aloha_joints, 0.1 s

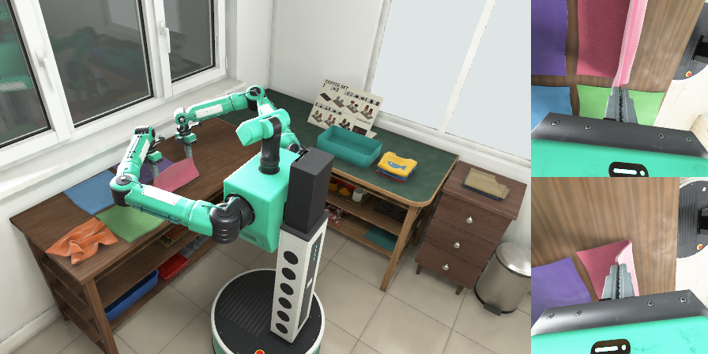R joints 112 30 -117 85 -62 82 -37, 630 -174 880, -16 2 -99, -98 11 16, 2. L joints 93 16 -88 73 100 -99 -37, 647 41 879, -17 1 -99, -98 9 17, 3. Torso joints 480. Base. Camera -528 1008 1963, 41 -69 -60, -84 -54 5
[1.624, 0.273, -1.531, 1.266, 1.741, -1.735, -0.650, 0.02, 1.955, 0.523, -2.042, 1.483, -1.074, 1.437, -0.647, 0.02, 0.480, 0.000, 0.000, 0.000]

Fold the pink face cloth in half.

[1.606, 0.210, -1.539, 1.117, 1.737, -1.761, -0.735, 0.00, 1.905, 0.474, -2.043, 1.350, -1.046, 1.475, -0.725, 0.01, 0.480, 0.000, 0.000, 0.000]
